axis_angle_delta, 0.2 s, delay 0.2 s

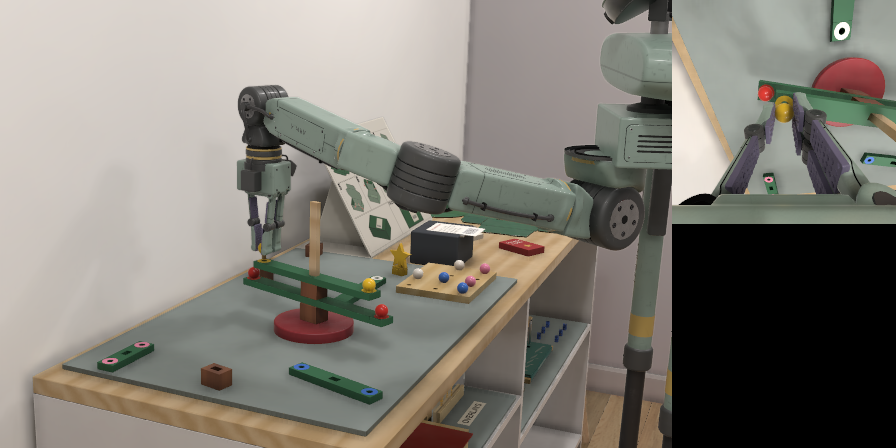R 807 -35 145, 0 0 -100, -88 48 0, 19. Base. Camera 542 1618 585, 8 -97 -24, -100 -9 2

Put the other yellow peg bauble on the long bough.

position: 0.0 0.0 -1.3; rotation: -0.66 -0.61 -0.44 0.1; gripper: 1.1
base: 0.0 0.0 0.0
